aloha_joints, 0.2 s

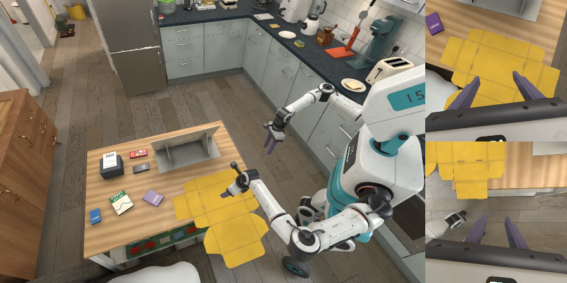R joints 92 29 -98 94 -88 73 25, 491 -73 918, 6 16 -98, 64 -76 -9, 48. L joints 95 56 -104 96 -98 60 29, 570 287 921, 35 -10 -93, -25 -97 1, 90. Torso joints 377. Base. Camera 410 791 1913, 30 -57 -76, -87 -49 2
[1.658, 0.975, -1.815, 1.679, -1.712, 1.055, 0.506, 0.70, 1.604, 0.512, -1.704, 1.639, -1.529, 1.279, 0.428, 0.38, 0.377, 0.000, 0.000, 0.000]

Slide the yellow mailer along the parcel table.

[1.593, 0.844, -1.836, 1.521, -1.812, 1.054, 0.810, 0.70, 1.532, 0.399, -1.721, 1.525, -1.585, 1.193, 0.355, 0.06, 0.375, 0.000, 0.000, 0.000]
